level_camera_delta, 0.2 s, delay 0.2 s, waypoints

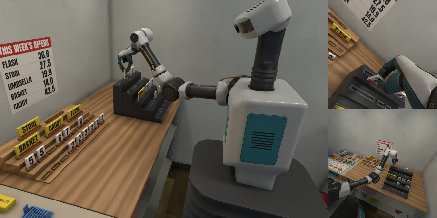R -185 340 1147, 2 99 17, -97 -2 23, 4, tips 15 36 124, 24 55 125, 6 55 125, -10 42 56, -22 42 51. Base. Camera 619, 4 44 89, 100 -9 0

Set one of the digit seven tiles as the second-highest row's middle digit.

R560510590502500505496t501510497i499495498m499495498r500500500l501499501 B500501500
